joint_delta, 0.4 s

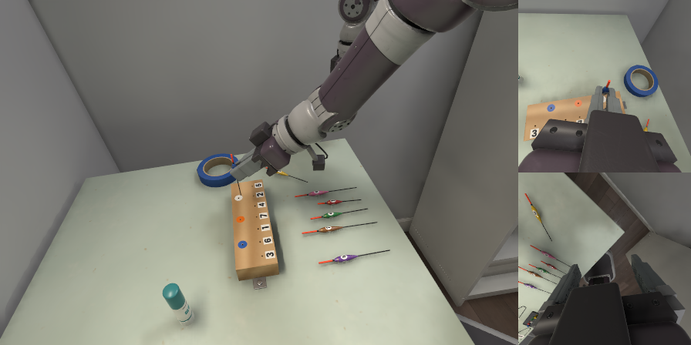R joints -2 39 27 86 0 29 2, 480 -173 140, 0 0 -100, 0 -100 0, 94. L joints -18 29 84 33 -108 31 136, 596 132 123, 73 28 -63, 35 -94 -1, 10. Torso joints 803. Camera 283 480 496, 47 -61 -64, -84 -53 -11

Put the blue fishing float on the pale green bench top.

R499502499498500501500500 L549433379727652384291498
